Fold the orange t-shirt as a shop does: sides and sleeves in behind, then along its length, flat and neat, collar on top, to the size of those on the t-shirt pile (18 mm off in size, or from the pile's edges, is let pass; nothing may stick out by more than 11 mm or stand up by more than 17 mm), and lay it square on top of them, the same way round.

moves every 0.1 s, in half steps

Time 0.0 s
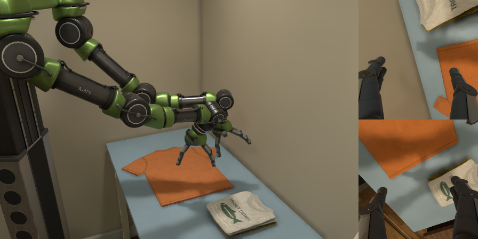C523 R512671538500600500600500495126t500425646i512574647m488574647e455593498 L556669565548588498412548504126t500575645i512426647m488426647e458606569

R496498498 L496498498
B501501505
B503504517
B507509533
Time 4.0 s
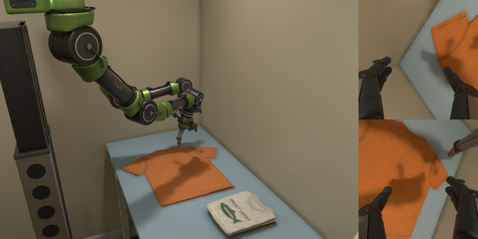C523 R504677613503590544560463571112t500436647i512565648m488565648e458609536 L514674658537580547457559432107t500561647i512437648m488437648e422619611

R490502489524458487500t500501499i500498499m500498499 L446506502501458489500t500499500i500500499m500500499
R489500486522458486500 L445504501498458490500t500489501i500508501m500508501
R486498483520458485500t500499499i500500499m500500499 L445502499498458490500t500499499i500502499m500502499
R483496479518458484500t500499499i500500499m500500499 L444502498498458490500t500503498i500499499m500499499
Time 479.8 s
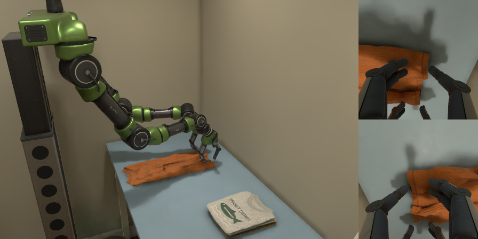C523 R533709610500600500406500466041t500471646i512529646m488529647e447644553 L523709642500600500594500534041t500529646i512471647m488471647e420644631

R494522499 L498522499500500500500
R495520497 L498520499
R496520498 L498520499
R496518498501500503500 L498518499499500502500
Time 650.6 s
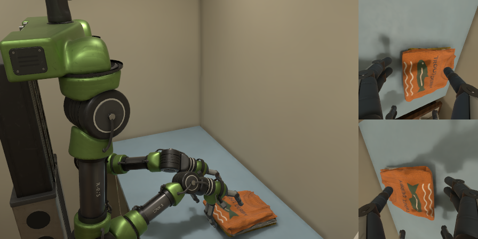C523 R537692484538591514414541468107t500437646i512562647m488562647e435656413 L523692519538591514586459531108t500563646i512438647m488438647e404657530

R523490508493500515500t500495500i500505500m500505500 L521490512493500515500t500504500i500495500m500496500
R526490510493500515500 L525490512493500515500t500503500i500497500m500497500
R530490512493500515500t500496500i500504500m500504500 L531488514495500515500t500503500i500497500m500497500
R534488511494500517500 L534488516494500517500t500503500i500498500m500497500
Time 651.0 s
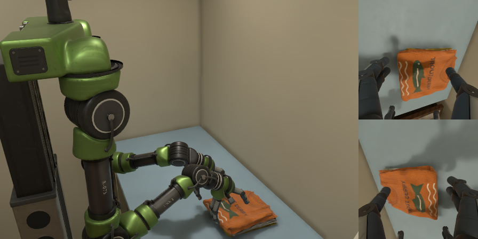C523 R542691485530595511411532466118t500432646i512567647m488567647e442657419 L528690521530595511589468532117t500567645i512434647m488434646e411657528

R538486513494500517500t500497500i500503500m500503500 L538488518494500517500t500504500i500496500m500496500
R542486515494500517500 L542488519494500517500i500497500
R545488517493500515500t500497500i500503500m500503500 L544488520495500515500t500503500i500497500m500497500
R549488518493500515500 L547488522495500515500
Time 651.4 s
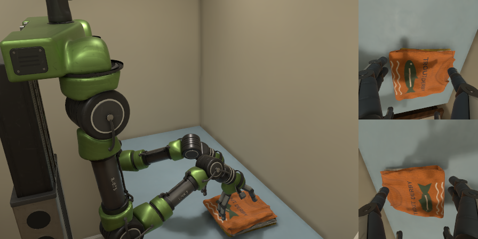C523 R549689487520598507409522465125t500429646i512570647m488570647e452657427 L535689524520598507592479533125t500572645i512429647m488429646e423657526

R551488519493500515500t500497500i500503500m500503500 L549488523493500515500t500502500i500498500m500498500
R551488519494500517500 L551486524493500515500i500498500
R549488518495500515500 L549488523493500515500t500502500m500499500
R540488514497500512500 L541490517497500512500t500501500
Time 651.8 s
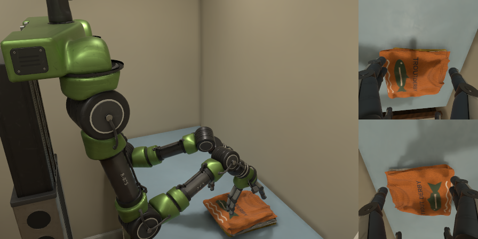C523 R558687491511599504407512465126t500426645i512573647m488573647e464655435 L544687528511599504593488534126t500574645i512427646m488428646e436654526

R529492509497500507500 L527492513498500510500
R515494505 L513494506
hold
R499496502500500500500
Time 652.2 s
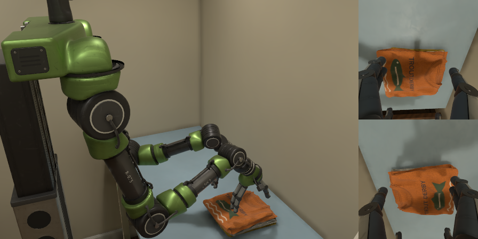C523 R561686491508600503407509465126t500426646i512573647m488573647e469654438 L547686529508600503594492534126t500574645i512427647m488427646e442652526

hold
hold
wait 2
R502500501t500501500 L502498501501500498500t500499501m500502501
R505500503501500498500t500506502i500496501m500496501 L506500501t500494502i500505502m500505502
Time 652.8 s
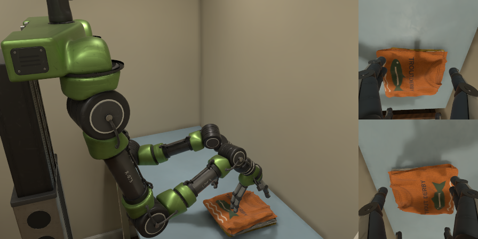C523 R561686492508600503407509465126t500426646i512573647m488573647e470654438 L547686529508600503594492534126t500574645i512427647m488428646e442652526

R513500506502500496500t500503500i500497500m500497500 L515500505500500496500t500496500i500504500m500504500
R520502509503500495500t500505501i500496501m500496501 L521502507501500494500t500494502i500505502m500505502
R524502511503500493500t500514503i500489503m500490503 L526504510502500492500t500485504i500511503m500512503
R525504514503500493500t500503499i500496499m500497499 L527504508504500491500t500497499i500503499m500503499
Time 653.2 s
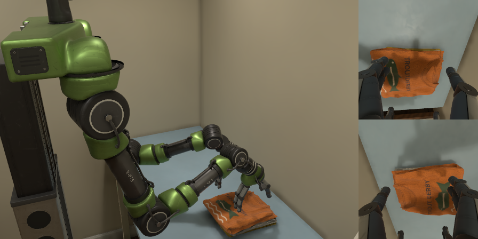C523 R564687493511599504407511465117t500434647i512567648m488568648e471653439 L550687530511599504594489534115t500566648i512433648m488434648e443652526

R525504514503500493500 L527504508503500493500t500501497i500500498m500500498
R525504514502500492500t500498498i500501498m500498498 L527504508503500493500t500502497i500501498m500498498
R525504514502500492500t500502499i500497499m500498499 L524506509502498492500m500502499
R523506513503500493500t500504500i500495500m500496500 L523508508502498492500t500496500i500503500
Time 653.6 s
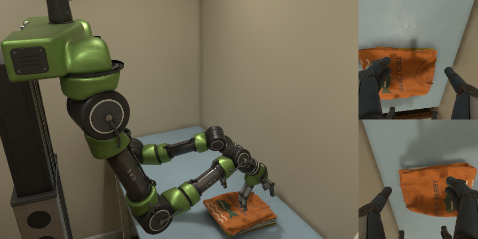C523 R569688495515599505408516465110t500436646i512564647m488563647e473652440 L555688532515599505593484534110t500564646i512437647m488437647e445651526

R521508512503500493500t500504500m500496500 L523508508502500492500t500496500i500503500m500504500
R519508511503500493500t500504500i500495500m500496500 L522508506503500493500t500496500i500507500m500504500
R519508511503500493500t500504500i500495500m500496500 L522508506503500493500t500496500i500503500m500504500
R517508510503500493500t500507500i500495500m500492500 L518510504503500493500t500493500i500506500m500504500
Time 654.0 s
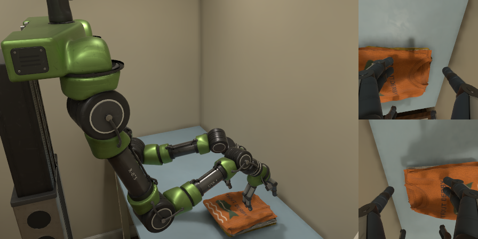C523 R573689497519598507408520465100t500441646i512557647m488559647e474652441 L560690533519598507592480534100t500559646i512442647m488442647e447651527

R516508508503500493500t500504500i500495500m500496500 L517510506503500493500t500496500m500504500
R514510509503500493500t500504500i500495500m500493500 L515510505503500493500t500493500i500507500m500508500
R512510508503500495500t500504500i500495500 L513510506503500493500t500496500i500503500m500504500
R510510507503500495500t500508500i500495500 L512510503502500492500t500496500i500507500m500507500
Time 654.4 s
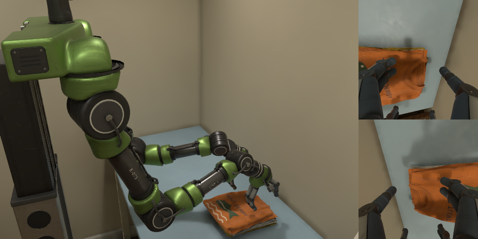C523 R576691499523597509409524466088t500446646i512552647m488552647e475652441 L563691534523597508591476533087t500552646i512448647m488448647e448650527

R510510507501500494500t500504500i500495500m500496500 L510512502501500494500t500496500i500504500
R508510506501500494500t500504500i500495500m500496500 L510514502501500494500t500496500i500507500
R508512506502500492500t500504500i500495500m500496500 L510514502503500495500t500496500i500504500m500505500
R508514506503500495500i500495500m500495500 L507516503503500495500t500496500i500504500m500505500
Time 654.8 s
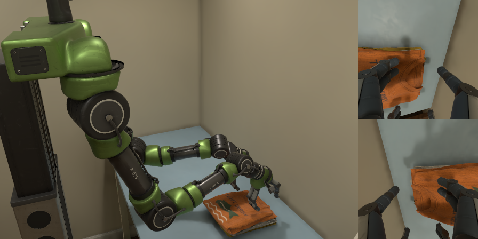C523 R578693500526596509410527466078t500452646i512546647m488547647e475651442 L565694535526596509590472533078t500548646i512454647m488453647e448650527

R508516506503500495500t500504500i500495500m500495500 L508516502503500495500t500496500i500504500m500505500
R506516505503500495500t500504500i500495500m500492500 L506518501503500495500t500492500i500504500m500505500
R505516504503500495500t500504500i500495500m500495500 L506520501503500495500t500496500i500504500m500505500
R504516506503500495500t500508500i500495500m500495500 L506520501503500495500t500495500i500505500m500505500
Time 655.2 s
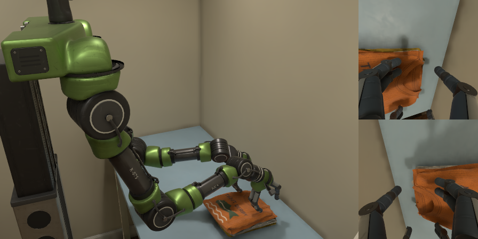C523 R579696501529595511411531466067t500457646i512541647m488541647e475651442 L567697535529595510589469533066t500542646i512458647m488459647e448650527

R502518505503500495500t500505500i500495500m500495500 L504520502503500495500t500495500i500505500m500505500
R502518505t500505500i500495500m500495500 L502518501i500505500m500505500
R501514503502500496500t500505500i500495500m500495500 L500516500502500496500t500495500i500505500m500505500
R500510500t500507499i500496500m500496500 L500512500t500499500i500501500m500501500
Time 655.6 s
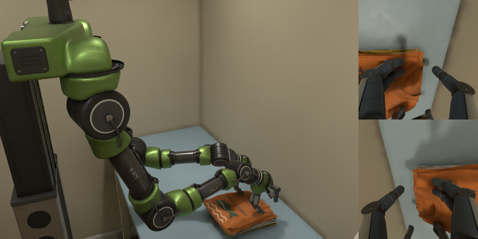C523 R580699502531594512412533467055t500463646i512535647m488536647e475651442 L568701535532594511588466532056t500537646i512463647m488464647e448650526

R498504499501500498500t500514497i500490498m500490498 Lt500491498i500507499m500506499
Rt500504499i500497499m500497499 Lt500498500i500503500m500502500
Rt500497500i500501500m500501500 Lt500494499i500506499m500505499
Ri500504501 Lt500502500i500499500m500499500
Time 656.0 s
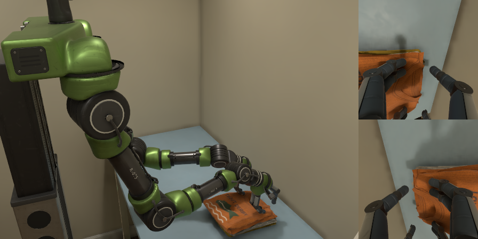C523 R580700502532594512412534467043t500470644i512530646m488530646e475652442 L568702535532594512588466532047t500532645i512468647m488468646e448650526

Lt500502500i500499500m500499500
Rt500498501
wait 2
R500500500 L498500499
R500502500 L500502500
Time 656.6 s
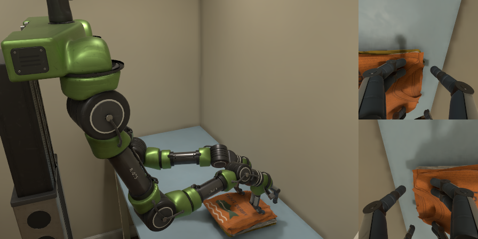C523 R580700502532594512412534467050t500466646i512533646m488533646e475652442 L568702535532594512588466532050t500534645i512467647m488467646e448650526

R500504500
R500504500 L500502500
L500502500
L500502500
